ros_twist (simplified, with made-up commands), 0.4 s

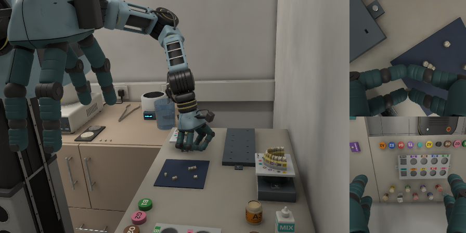R 341 -360 374, 0 0 -100, 0 100 0, 112, tips 19 -66 131, 19 66 131, -19 66 131, -19 -66 131. L 385 175 43, 19 -12 -97, -54 -84 0, 0, tips 19 5 109, 19 -8 109, -19 -8 109, -19 9 109. Base. Camera 541 -655 489, -24 90 -36, 97 23 -8

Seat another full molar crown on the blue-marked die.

right_twist: {linear: {x: -0.001, y: 0.001, z: 0.000}, angular: {x: 0.00, y: 0.00, z: 0.00}}
right_gripper: {position: 0.112}
right_thumb: {thumb_x: 0.000, thumb_y: 0.000, thumb_z: 0.000}
right_index: {index_x: 0.000, index_y: 0.000, index_z: 0.000}
right_middle: {middle_x: 0.000, middle_y: 0.000, middle_z: 0.000}
right_ring: {ring_x: 0.000, ring_y: 0.000, ring_z: 0.000}
left_twist: {linear: {x: -0.030, y: 0.150, z: 0.075}, angular: {x: -0.01, y: 0.01, z: 0.68}}
left_gripper: {position: 0.001}
left_thumb: {thumb_x: 0.000, thumb_y: -0.004, thumb_z: -0.001}
left_index: {index_x: 0.000, index_y: 0.000, index_z: 0.000}
left_middle: {middle_x: 0.000, middle_y: 0.000, middle_z: 0.000}
left_ring: {ring_x: 0.000, ring_y: 0.000, ring_z: 0.000}
cmd_vel: {linear: {x: 0.000, y: 0.000}, angular: {z: 0.000}}
